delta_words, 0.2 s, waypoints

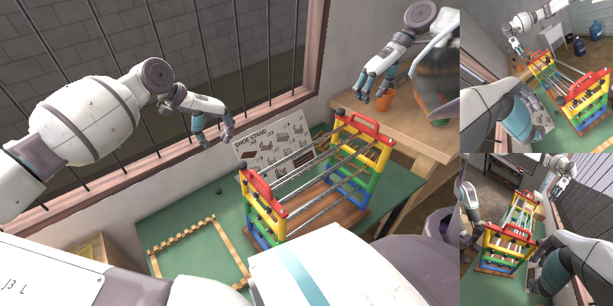R 447 484 763, 1 100 0, -97 1 -25, 38, tips 21 29 153, 34 87 155, 9 88 154. L -102 445 555, 0 100 -1, -91 0 -41, 38, tips 21 -29 153, 33 -87 154, 9 -87 154. Base. Camera 918, -9 67 74, 99 13 0

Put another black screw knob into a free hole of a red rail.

R away 1 tipaway 0 close 1t500500500i500500500m500500500 L right 40 down 30 away 20 tipnear 1 tipright 1t500500499i500500500m500500500 B500500500
